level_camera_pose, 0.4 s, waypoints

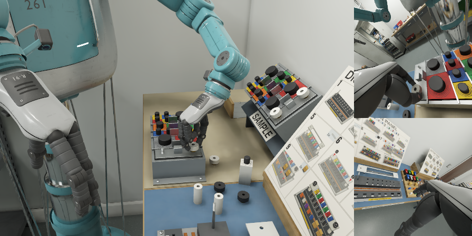R -147 240 301, 0 100 0, 77 0 -64, 96, tips 15 -12 123, 21 106 124, 4 106 125. L 38 425 670, 0 100 -1, 80 1 59, 11, tips 16 -29 124, 15 -65 125, 7 -45 63. Base. Camera 512, 0 46 89, 100 1 0
R463560325500600500577500436096t500500500i500500500m500500500 L510606418500600499580501559011t500500500i500500500m500500500 B500500500

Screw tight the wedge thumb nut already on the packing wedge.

L510604417500600500536500593015t501503500i500497500
